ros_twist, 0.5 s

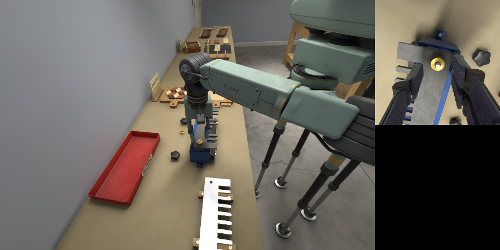R 610 -66 143, 0 0 -100, 95 -31 0, 38. Base. Camera 776 344 565, -22 -73 -65, -93 36 -8

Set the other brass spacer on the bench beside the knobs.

twist: {linear: {x: 0.000, y: 0.000, z: -0.046}, angular: {x: 0.00, y: 0.00, z: 0.00}}
gripper: {position: 0.038}
cmd_vel: {linear: {x: 0.000, y: 0.000}, angular: {z: 0.000}}
